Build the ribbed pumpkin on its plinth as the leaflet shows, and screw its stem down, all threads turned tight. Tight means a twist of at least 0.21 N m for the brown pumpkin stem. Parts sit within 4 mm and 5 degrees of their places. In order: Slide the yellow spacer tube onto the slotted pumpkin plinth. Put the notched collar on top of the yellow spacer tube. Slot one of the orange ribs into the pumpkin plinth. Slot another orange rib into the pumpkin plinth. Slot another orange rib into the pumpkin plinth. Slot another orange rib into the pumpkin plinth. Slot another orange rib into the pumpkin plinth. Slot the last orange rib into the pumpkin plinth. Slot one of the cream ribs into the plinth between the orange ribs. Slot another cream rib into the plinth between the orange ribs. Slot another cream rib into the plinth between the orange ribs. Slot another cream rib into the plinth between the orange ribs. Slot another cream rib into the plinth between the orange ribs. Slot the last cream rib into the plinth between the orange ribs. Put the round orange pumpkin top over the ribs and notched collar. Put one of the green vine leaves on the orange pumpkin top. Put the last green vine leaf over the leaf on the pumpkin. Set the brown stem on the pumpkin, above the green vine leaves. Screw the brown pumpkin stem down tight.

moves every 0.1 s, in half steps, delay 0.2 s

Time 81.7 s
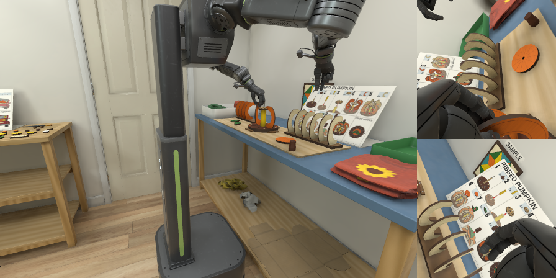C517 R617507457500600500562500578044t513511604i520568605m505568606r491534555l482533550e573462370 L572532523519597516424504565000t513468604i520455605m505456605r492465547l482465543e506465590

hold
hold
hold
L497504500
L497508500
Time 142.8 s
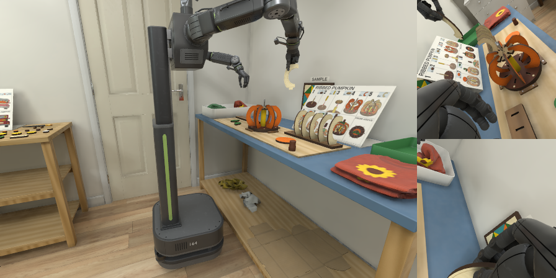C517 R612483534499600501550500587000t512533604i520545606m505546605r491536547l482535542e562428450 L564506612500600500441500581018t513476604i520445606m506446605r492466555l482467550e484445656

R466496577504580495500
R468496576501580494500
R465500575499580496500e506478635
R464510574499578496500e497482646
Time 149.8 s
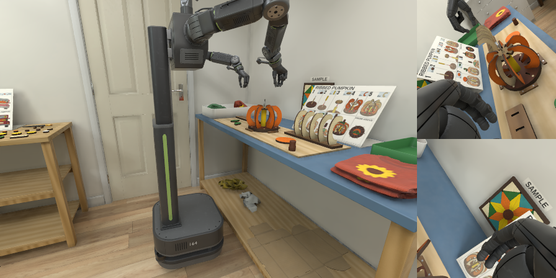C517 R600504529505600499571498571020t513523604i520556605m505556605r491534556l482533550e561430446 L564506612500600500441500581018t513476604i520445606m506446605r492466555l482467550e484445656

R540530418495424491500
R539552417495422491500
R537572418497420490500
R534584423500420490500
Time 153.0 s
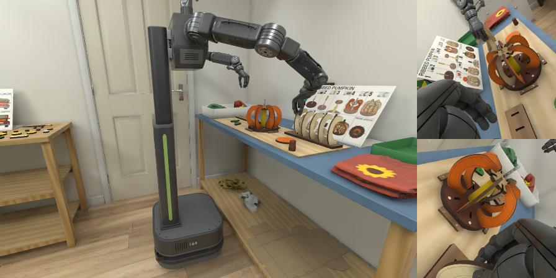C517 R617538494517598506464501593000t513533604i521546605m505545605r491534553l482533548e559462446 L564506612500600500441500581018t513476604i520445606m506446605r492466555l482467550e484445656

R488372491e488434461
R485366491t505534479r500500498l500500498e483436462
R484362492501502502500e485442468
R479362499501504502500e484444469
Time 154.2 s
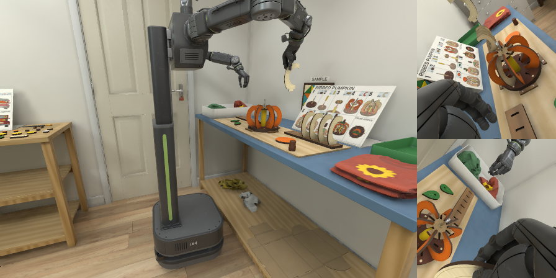C517 R601483505520598501490501599000t513533604i521546605m505545605r492534548l482534544e548437427 L564506612500600500441500581018t513476604i520445606m506446605r492466555l482467550e484445656

R403498606505550496500
R404498605505552496500
R407502605505552496500
R410510606505552496500
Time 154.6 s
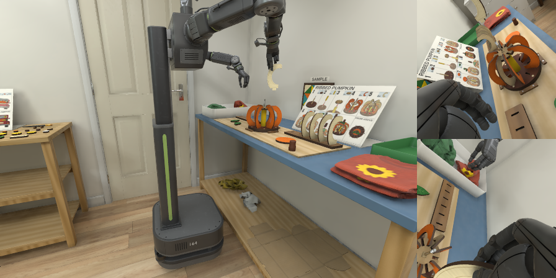C517 R584483524521598496521499598000t513533604i521546605m505545605r492534548l482534544e552431432 L564506612500600500441500581018t513476604i520445606m506446605r492466555l482467550e484445656

R418534599505548496500e566498654
R430560590504542495500e552498665
R452592568502530496500e534504648
R473612546503520498500e521530615
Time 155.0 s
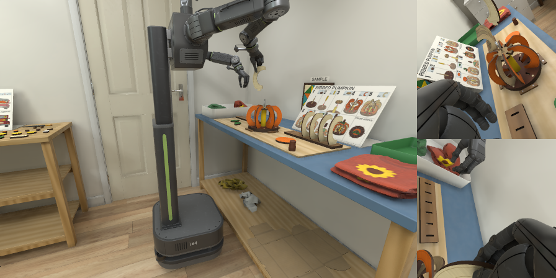C517 R569485543522597490550497587000t513533604i521546605m505545605r492534548l482534544e564429454 L564506612500600500441500581018t513476604i520445606m506446605r492466555l482467550e484445656

R491628525e514566573
R501634512e510586543
R508632504e505592529 Le503500498
R508622501500500500500i495482490m498481487r500501499l500501499e498596517
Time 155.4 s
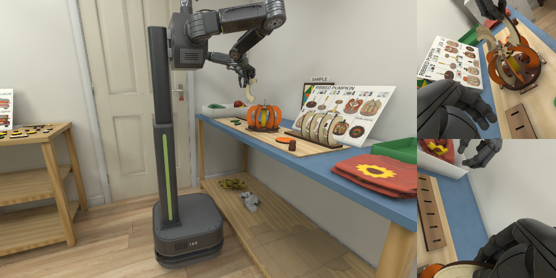C517 R563504554522597488562496578000t513533604i521546605m505545605r492534548l482534544e569433476 L564507613500600500441500581018t513476604i520445606m506446605r492466555l482467550e484445656

R506598501
R504568499
R502536496
R502516496
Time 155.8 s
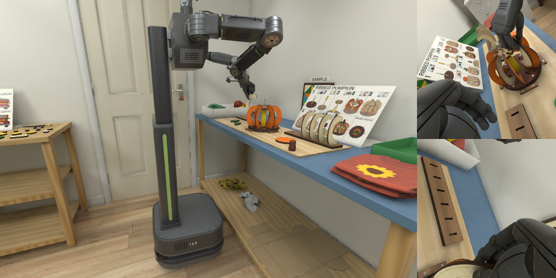C517 R564525555522597488562496578000t513533604i520545605m505545605r492535547l482535543e570449480 L564507612500600500441500581018t513476604i520445606m506446605r492466555l482467550e484445656

hold
hold
hold
hold
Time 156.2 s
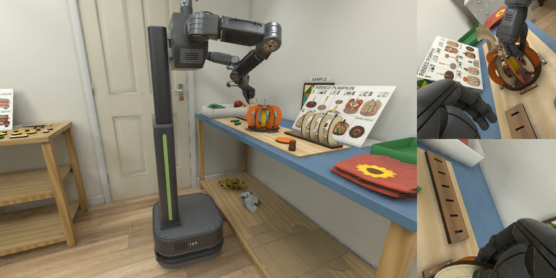C517 R565530555522597488562495578000t513533604i520546605m505545605r492535547l482535543e569453481 L564506612500600500441500581018t513476604i520445606m506446605r492466555l482467550e484445656

R498498497
R505504494
R516514488497500500500
R523524484496500501500
R523528484496500501500
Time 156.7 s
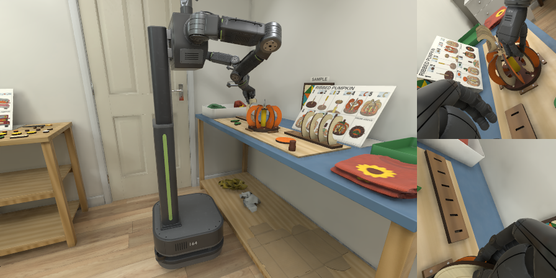C517 R565531555522597488562496578000t513533604i520546605m505545605r492535547l482535543e569453480 L564507613500600500441500581018t513476604i520445606m506446605r492466555l482467550e484445656

R516524488
R508514491
hold
hold
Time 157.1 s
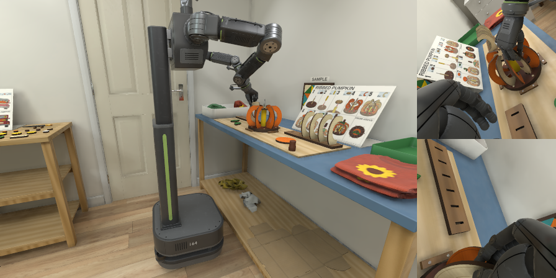C517 R569535553521597486562498578000t513533604i520546605m505545605r492535547l482535543e569455479 L564507612500600500441500581018t513476604i520445606m506446605r492466555l482467550e484445656

hold
R498500497
R499504496499500498500
R499510496
R499516498
R499512498
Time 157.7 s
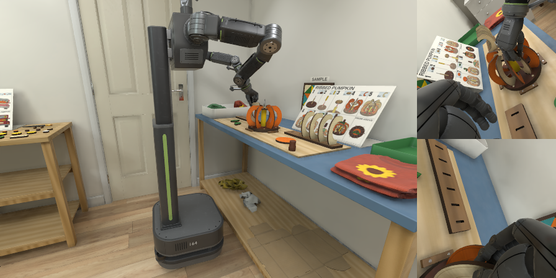C517 R570536552521597486562498578000t513533604i520546605m505545605r492535547l482535543e569456478 L564506612500600500441500581018t513476604i520445606m506446605r492466555l482467550e484445656

hold
hold
hold
hold
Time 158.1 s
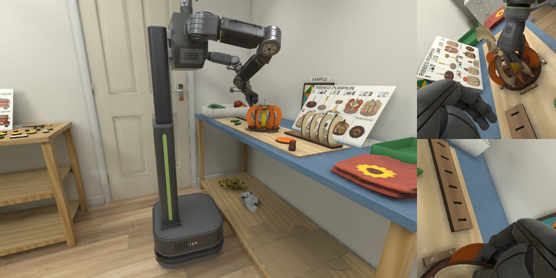C517 R570538552522596485562498578000t513533604i520545605m505545605r492535547l482535543e569457479 L564506612500600500441500581018t513476604i520445606m506446605r492466555l482467550e484445656

R501500494502500503500
R504502492505500506500
R507504489507500509500e501494482
R510504490507500509500t502526486i497486493m499485491r500501500
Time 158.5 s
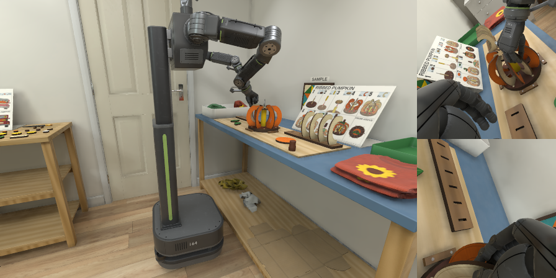C517 R570539552521597486562498578000t513533604i520545605m505545605r492535547l482535543e568457478 L564507612500600500441500581018t513476604i520445606m506446605r492466555l482467550e484445656

R507504492t500510496i499495498m500495497r500501500
Rt500499500i499501500m500501500r500499500
R500502497r500499500
Rt500499500i499502500m500502500
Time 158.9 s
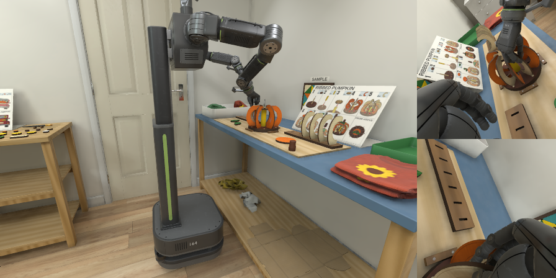C517 R571540551516598489562498578001t513531604i523545605m505545605r492536547l482535543e569456475 L564506612500600500441500581018t513476604i520445606m506446605r492466555l482467550e484445656

Rt500499500i500503500m500502500
Rt500496500i500506500m500505500r500500501l500499501
Rt500495500i499505500m500505500r500498502
R496496498t500497500r500499505l500498504
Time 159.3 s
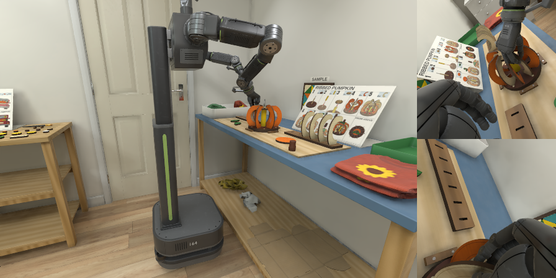C517 R571540551516598489562498578006t513530604i521548605m505548605r492535547l482535543e568457475 L564506612500600500441500581018t513476604i520445606m506446605r492466555l482467550e484445656

R494484499m500503500r500499504
R493466501m500503501l501499505
R490438497500498500500m500501500r500500502
R488412491500494500500t499497500i500503500m500503500l501500503e505438481
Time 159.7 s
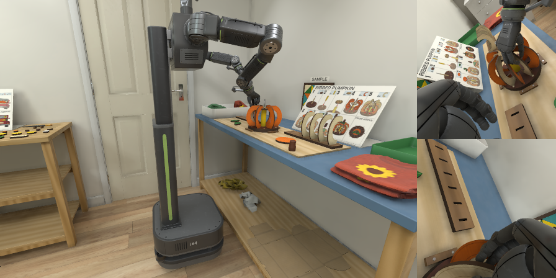C517 R571538551516598490562498578014t513526604i520553605m505552605r492534552l482533546e569456475 L564506612500600500441500581018t513476604i520445606m506446605r492466555l482467550e484445656

R489390476499488498500r500500502e503414462
R492382458499480498500r500500502l500500501e494402436
R512398430498472497500t500499500e480408402
R530426405495464496500
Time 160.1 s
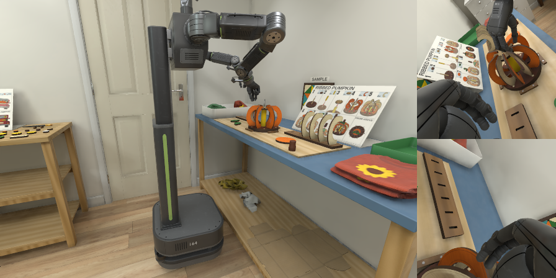C517 R569523549517598490559498581019t512524604i520555605m505555605r492534554l482533550e569447471 L564507613500600500441500581018t513476604i520445606m506446605r492466555l482467550e484445656

R549458386495460496500r500500501e446462352
R560482378496456495500e431496346
R567494374498456494500e421518356
R569500373498456494500e421518382
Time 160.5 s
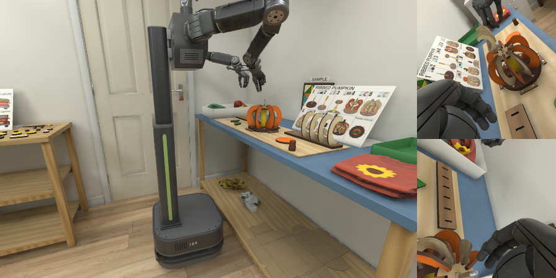C517 R575510533522597492539499592020t512523604i520556605m505556605r492533555l482533550e564433451 L564506612500600500441500581018t513476604i520445606m506446605r492466555l482467550e484445656

R569504380498458494500e430514410
R571508386499458493500e444522437
R579518393498458491500e460538455
R586528398498456491500
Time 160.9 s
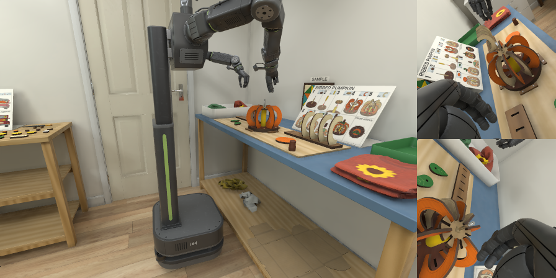C517 R587511511526597497513500599020t512523604i520556605m505556605r492533555l482533550e549436428 L564506612500600500441500581018t513476604i520445606m506446605r492466555l482467550e484445656

R591542409499456493500
R595554421502458493500
R597560435502460493500
R592562446501464492500
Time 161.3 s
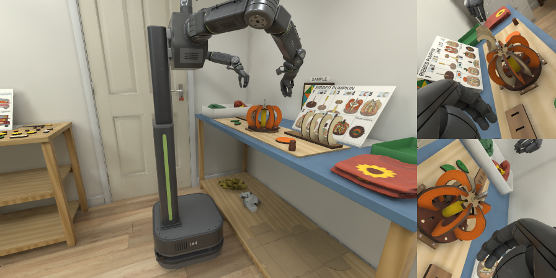C517 R603517493530595504487500599020t512523604i520556605m505556605r492533555l482533550e544443423 L564506612500600500441500581018t513476604i520445606m506446605r492466555l482467550e484445656

R572552462502472493500
R549538475501480494500
R523520487
hold
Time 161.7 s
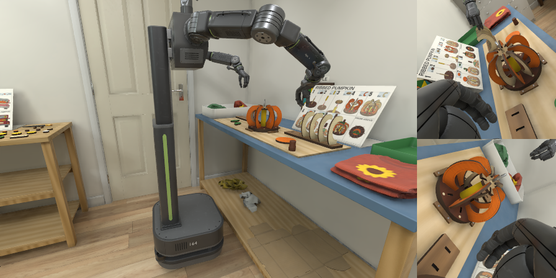C517 R619527484531594512468499595020t512523604i520556605m505556605r492533555l482533550e552453432 L564507612500600500441500581018t513476604i520445606m506446605r492466555l482467550e484445656

R500500500
hold
hold
R498512501
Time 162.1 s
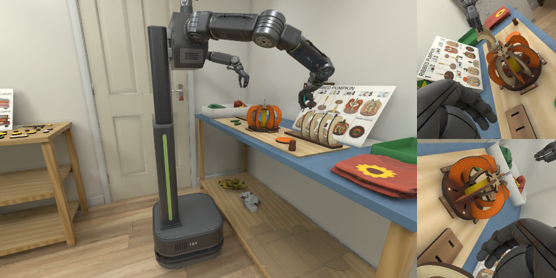C517 R621529482532594513465500593020t512523604i520556605m505556605r492533555l482533550e554456435 L564506612500600500441500581018t513476604i520445606m506446605r492466555l482467550e484445656

R498526501
R498542501
R497550502t500503500i500499500m500498500
R497550502t500505500i500496500m500496500
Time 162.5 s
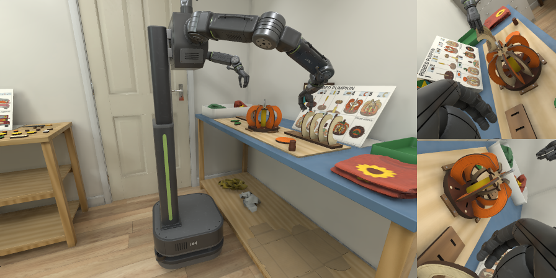C517 R621532483532594512465500594020t512523604i520556605m505556605r492533555l482533550e554457436 L564506612500600500441500581018t513476604i520445606m506446605r492466555l482467550e484445656

R497542502
R497526500t500504500i500496500m500496500
Rt500504500i500496500m500496500
Rt500504500i500496500m500496500
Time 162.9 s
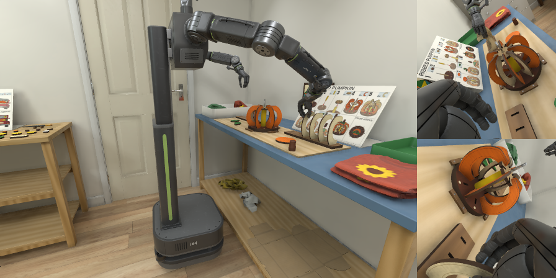C517 R621541483532594512465500594012t513527604i520552605m505552605r492533555l482533550e555462440 L564506612500600500441500581018t513476604i520445606m506446605r492466555l482467550e484445656

Rt500504500i500496500m500496500
Rt500504500i500496500m500496500
Rt500499500i500496500m500495500
Rt501507498i499498499m500497499
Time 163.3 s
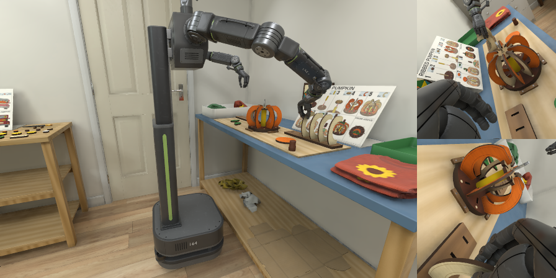C517 R621541483532594512465500594004t513531605i520548605m505548605r492533555l482533550e555463441 L564506612500600500441500581018t513476604i520445606m506446605r492466555l482467550e484445656

R497496500t502522490i498492496m499492495r500501498l500500499
R497488500t505535480i497486493m499487491r500500497l500500498
R497474500t505536477i497483491m498484489l501500498
R497454500t505534478r500500498l501500498
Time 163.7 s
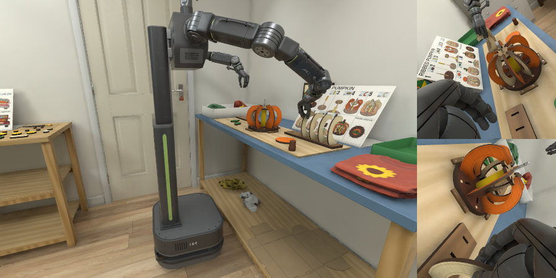C517 R621541483532594512465500594001t513533604i520547605m505546605r492534555l482533549e555463441 L564506612500600500441500581018t513476604i520445606m506446605r492466555l482467550e484445656

R496434498t505534479r500500498l501500498
R494406495i498481490r500500498
R491382492r500500498l500500498
R487366490e480436458
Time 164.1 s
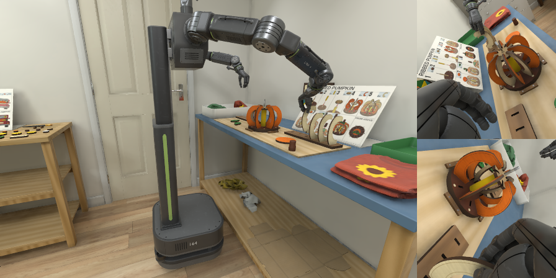C517 R621533483532594512465500594000t513534603i517547605m506546604r492534552l483533547e554460437 L564506612500600500441500581018t513476604i520445606m506446605r492466555l482467550e484445656

R483362491i498481491r500500498l500500498e478436462
R470364500e472440461
R455370514
R430394537503500500500r499501499l500501499
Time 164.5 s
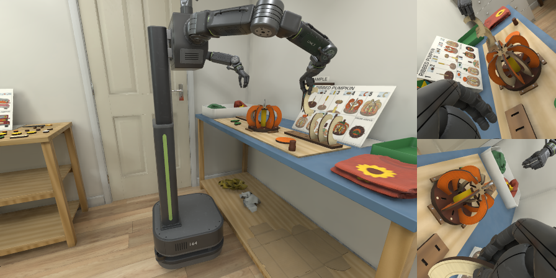C517 R619510481533594512465500594000t514534604i518547605m506546604r492533550l482533545e550449429 L564506612500600500441500581018t513476604i520445606m506446605r492466555l482467550e484445656

R409420556504498499500
R393452571504498499500t503533479
R387476580504498499500
R384492585504500499500r500501499l500501499
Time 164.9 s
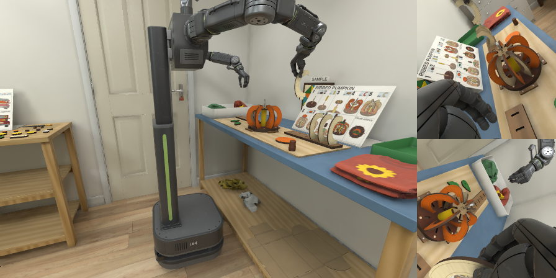C517 R607492488534593513465500594000t514534604i518547605m506546604r492534548l482534544e543442422 L564506612500600500441500581018t513476604i520445606m506446605r492466555l482467550e484445656

R382498586506500498500
R382500586e495496496
R382502586506498498500e508494507
R383510588t502532480r500501499e522494516
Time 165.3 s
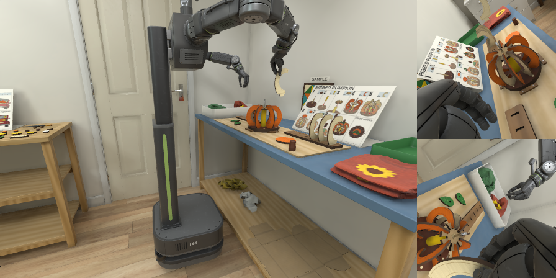C517 R587490503535592514465499594000t514534603i518547605m506546604r492535548l482535543e538441418 L564506612500600500441500581018t513476604i520445606m506446605r492466555l482467550e484445656

R388524587506498501500e535500526
R403554580506498501500e549510540
R422582569504498499500
R448608553504498499500
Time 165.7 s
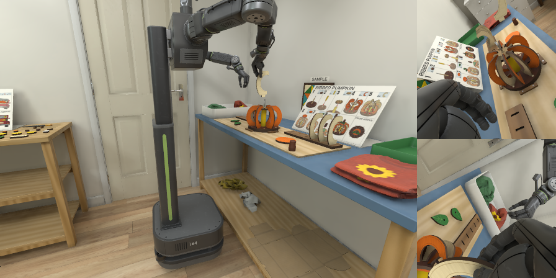C517 R568493519536592516465497594000t513534603i518547605m506546604r492536547l482535543e540441420 L564506612500600500441500581018t513476604i520445606m506446605r492466555l482467550e484445656

R471624538
R488632524
R497628515
R500602510
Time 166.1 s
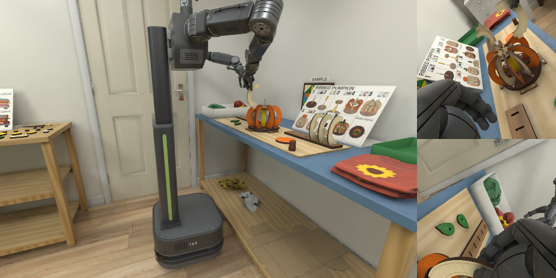C517 R560512528537591518464496593000t513534603i518547605m506546604r492536547l482535543e549447428 L564506612500600500441500581018t513476604i520445606m506446605r492466555l482467550e484445656

R499572506
R500538503
R497516500
R497504500
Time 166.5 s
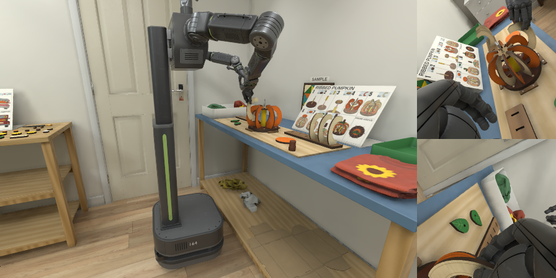C517 R561529530536591519464495593000t513534603i518547605m506546604r492536547l482535543e552458433 L564506612500600500441500581018t513476604i520445606m506446605r492466555l482467550e484445656

hold
hold
R509510505496492501500
R520520510492488503500t501532480m498484490
R527528512491486502500
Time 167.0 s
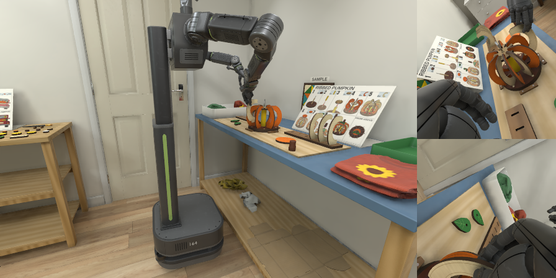C517 R561530530537591519464495593000t513534603i518547605m506546604r492536547l482535543e552459433 L564506612500600500441500581018t513476604i520445606m506446605r492466555l482467550e484445656

R524528512493490501500
R515518506
hold
hold
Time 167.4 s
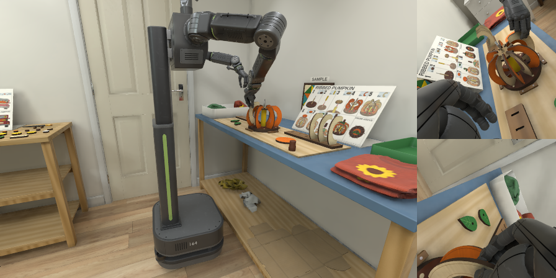C517 R565535532534592517457499590000t512534603i518547605m504546604r492536547l482535543e557456440 L564507612500600500441500581018t513476604i520445606m506446605r492466555l482467550e484445656

R496500498
hold
hold
R497502500501502502500
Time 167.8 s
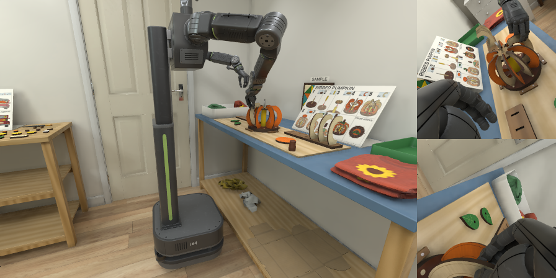C517 R566536532534592517456500590000t512534603i518547605m504546604r492536547l482535543e558456441 L564506612500600500441500581018t513476604i520445606m506446605r492466555l482467550e484445656

R494506499502502503500t502531481i498481490m500484491
R494512499502502503500
R496516498
hold
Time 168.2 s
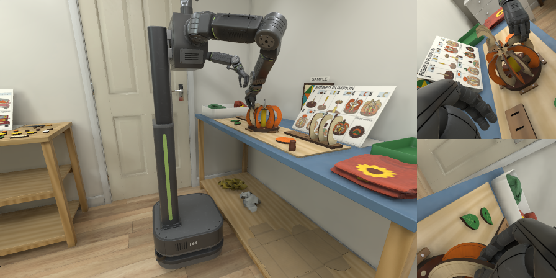C517 R566536532533593517457499590000t512534603i518547605m504546604r492536547l482535543e558456441 L564507612500600500441500581018t513476604i520445606m506446605r492466555l482467550e484445656

R499512498
R500510497i497483491m499482489
hold
hold
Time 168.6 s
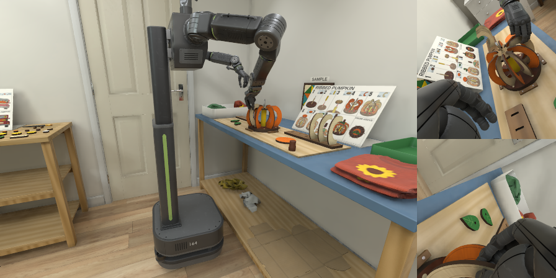C517 R565537532533593518457498590000t510534603i519546604m505547605r492536547l482535543e558457442 L563506612500600500441500581018t513476604i520445606m506446605r492466555l482467550e484445656

R500500497503504500500i496486493
R500492497504508502500t505532481i496487494
R499492498503508500500
R499492498i495490495
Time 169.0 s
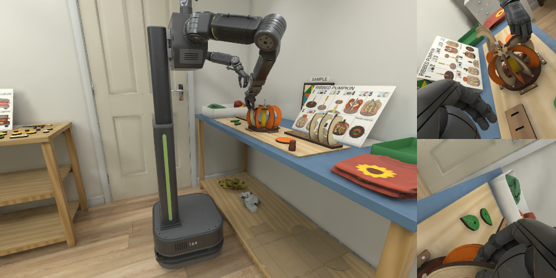C517 R565537532533593518458497591000t510534603i521545604m505547605r492536547l482535543e558458441 L564507612500600500441500581018t513476604i520445606m506446605r492466555l482467550e484445656

R497496500502502499500i495488494m498481488
hold
Rt506532482i496486493
Ri497485492
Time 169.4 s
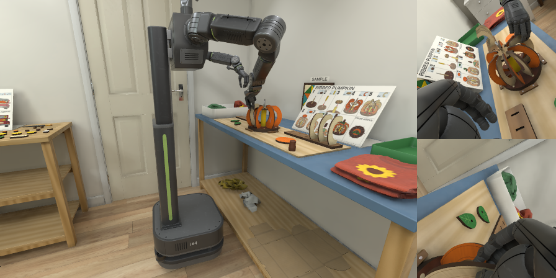C517 R565536532533593518461496592000t510534603i520545604m505547605r492536547l482535543e556459439 L564506612500600500441500581018t513476604i520445606m506446605r492466555l482467550e484445656

R497498500503504500500
R497498500506512501500
R494498499510522500500t507532481i497486493
R494500499513528497500
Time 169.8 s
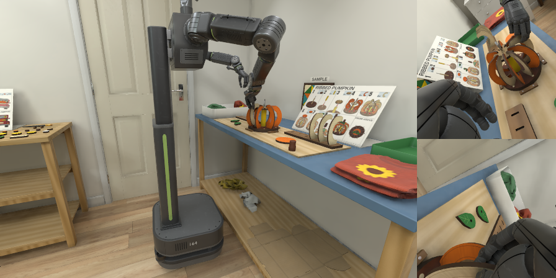C517 R565536532534592519462495592000t510534603i520545604m506547605r492536547l482535543e556460439 L564506612500600500441500581018t513476604i520445606m506446605r492466555l482467550e484445656

R496498498515526496500
R498498497512522496500t508532481i499483491m498481488
hold
R499500498
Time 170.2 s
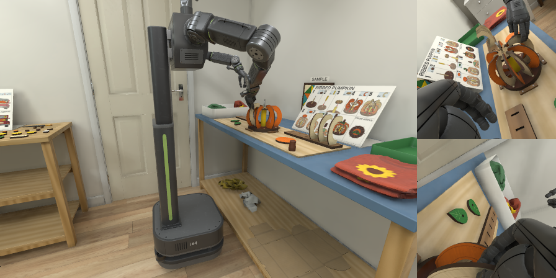C517 R565536533537591520476489596000t509534603i516545604m506547605r492536547l482535543e549468434 L564506612500600500441500581018t513476604i520445606m506446605r492466555l482467550e484445656

Rt508532481i497485493
hold
Rt508533480i496487493m499480487
Rt508533480i495489495
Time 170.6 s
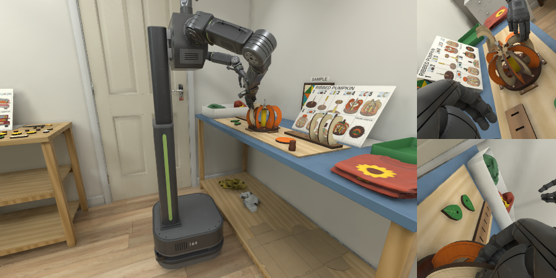C517 R565536532539590520481486597000t510534604i520545604m505547605r492536547l482535543e546471433 L564506612500600500441500581018t513476604i520445606m506446605r492466555l482467550e484445656

R497500500
R497504500498502501500
R500508500t509533480i495487493
R499510498
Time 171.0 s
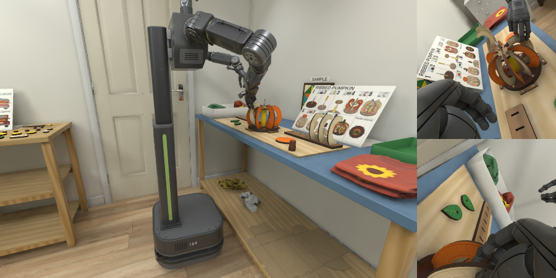C517 R565536532539590520481486597000t510534604i522545605m504547605r492536547l482535543e546471433 L564506612500600500441500581018t513476604i520445606m506446605r492466555l482467550e484445656

R499508498
hold
hold
hold
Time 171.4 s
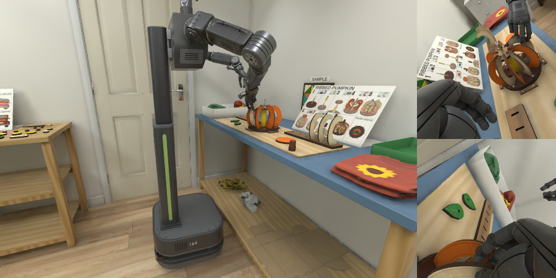C517 R565537532539590519482487597000t511534604i524544604m504547605r492536547l482535543e546472433 L564506612500600500441500581018t513476604i520445606m506446605r492466555l482467550e484445656

R499496498497498502500t510533480m500481488
R497490500494496505500
R498490501
Ri493486493
